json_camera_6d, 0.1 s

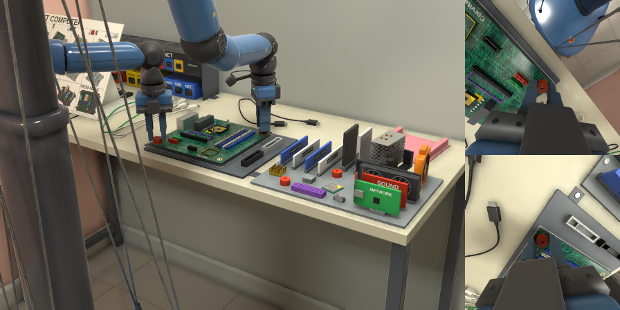R 86 -85 1685, 3 91 42, 17 41 -90, 30. L -206 -54 1644, 3 91 42, -100 5 -4, 24. Base. Camera 1489, -3 -91 -42
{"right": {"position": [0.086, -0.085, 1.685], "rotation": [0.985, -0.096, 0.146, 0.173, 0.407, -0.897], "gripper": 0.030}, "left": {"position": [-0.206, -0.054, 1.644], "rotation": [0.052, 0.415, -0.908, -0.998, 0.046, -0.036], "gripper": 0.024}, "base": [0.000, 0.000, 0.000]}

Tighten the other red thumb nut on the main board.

{"right": {"position": [0.087, -0.084, 1.686], "rotation": [0.819, -0.258, 0.512, 0.573, 0.329, -0.751], "gripper": 0.030}, "left": {"position": [-0.207, -0.055, 1.643], "rotation": [-0.169, 0.415, -0.894, -0.985, -0.047, 0.165], "gripper": 0.016}, "base": [0.000, 0.000, 0.000]}
